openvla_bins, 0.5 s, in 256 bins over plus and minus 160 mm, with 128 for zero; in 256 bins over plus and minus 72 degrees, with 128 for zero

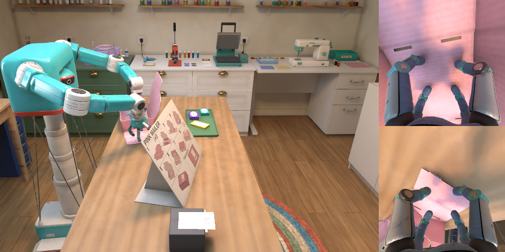R -250 43 1587, -2 72 70, -100 -2 -2, 59, tips 0 -36 124, 36 0 123, 0 36 123, -36 0 123. L -308 -52 1859, -2 90 44, 67 -32 68, 66, tips 0 39 122, 49 0 122, 0 -40 122, -36 0 121. Base. Camera 773, 1 -90 -43

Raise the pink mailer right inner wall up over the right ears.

125 139 130 128 128 128 119 128 128 128 128 128 128 128 128 128 128 128 128 128 128 128 128 128 128 155 128 128 128 128 128 128 128 128 128 128 128 128 128 128 128
